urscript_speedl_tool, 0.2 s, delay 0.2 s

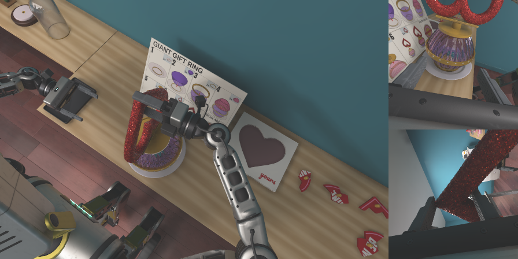R -102 508 261, -92 -3 40, -2 100 3, 62. L -338 743 361, 89 24 -38, -39 0 -92, 90. Base. Camera 1741, 6 93 35, 100 -6 0

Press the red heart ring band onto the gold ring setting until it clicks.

speedl(in_tool([-0.001, -0.040, 0.001, 0.00, 0.00, 0.00]), a=5) # right
rq_move(118) # right
speedl(in_tool([0.000, 0.000, 0.000, 0.00, 0.00, 0.00]), a=5) # left
rq_move(47) # left
set_base([0.000, 0.000, 0.00])
